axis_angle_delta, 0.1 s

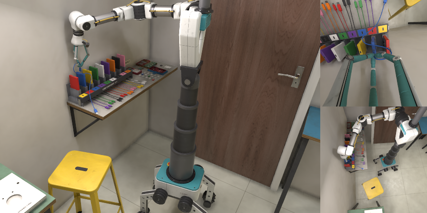R 707 0 1055, 13 -7 -99, 77 63 6, 0, tips 0 -4 201, 4 5 200, -5 1 200. Base. Camera -278 1327 1737, 27 -81 -52, -94 -34 4

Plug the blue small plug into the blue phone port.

position: 0.0 -0.1 -0.2; rotation: 0.57 0.78 -0.25 1.0; gripper: 3.2; thumb: 0.0 2.2 -1.0; index: -2.4 -1.6 -1.2; middle: 2.5 -1.3 -1.2
base: 0.0 0.0 0.0
